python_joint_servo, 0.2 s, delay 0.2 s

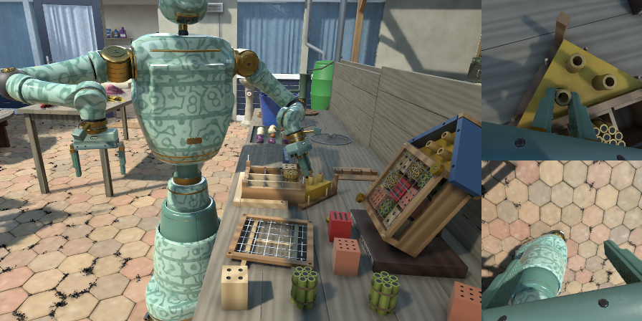R joints 62 75 -68 128 110 -105 97, 346 -331 164, 0 0 -100, -20 -98 0, 110. L joints 2 53 -19 127 56 -106 -74, 380 365 72, 38 23 -90, 54 -84 1, 19. Torso joints 383. Base. Camera 1301 -296 514, -87 37 -34, 39 92 1
right.servo_j([1.083, 1.314, -1.195, 2.234, 1.928, -1.837, 1.685])
right.gripper.move(0.110)
left.servo_j([0.028, 0.933, -0.339, 2.219, 0.982, -1.848, -1.299])
left.gripper.move(0.019)
torso.move(0.383)
base.move(0.000, 0.000, 0.000)

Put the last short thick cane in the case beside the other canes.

left.servo_j([0.028, 0.931, -0.341, 2.218, 0.978, -1.846, -1.299])
left.gripper.move(0.029)
